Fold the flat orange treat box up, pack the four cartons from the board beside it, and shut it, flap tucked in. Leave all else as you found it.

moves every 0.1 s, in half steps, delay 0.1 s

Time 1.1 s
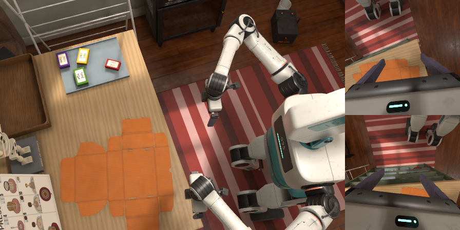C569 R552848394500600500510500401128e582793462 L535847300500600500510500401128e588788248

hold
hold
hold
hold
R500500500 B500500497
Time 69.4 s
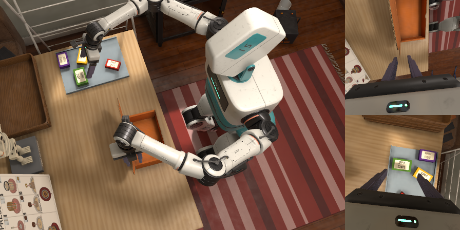C569 R409873456468594489468500595108e493813509 L476833333505599490596499529036e542781315

R486508491
hold
hold
R487536494
R474570491
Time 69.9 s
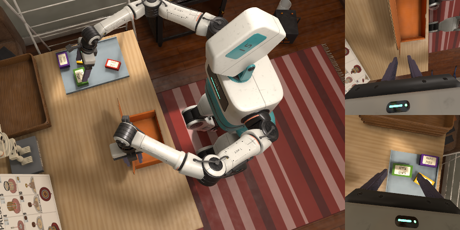C569 R405876454467594489468500595108e490814503 L476833333505599490596498529036e542781315

R476570492
R483548495
R491524498
hold
hold
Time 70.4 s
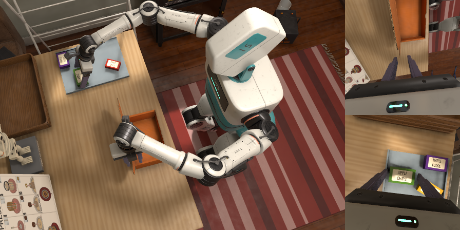C569 R401890452468594489468500595108e487820497 L476833333505599490596498529036e542781315

R502498500500500500479
hold
R500500500
hold
hold
hold
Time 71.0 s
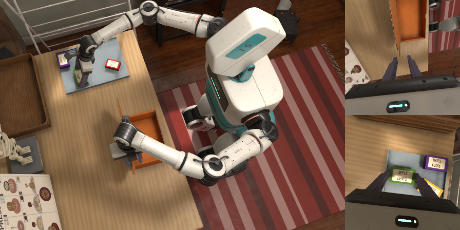C569 R401889452468594489468500595089e488820497 L476833333505599490596498529036e542781315

R500494500
R500462500
R500432500
R500446500
hold
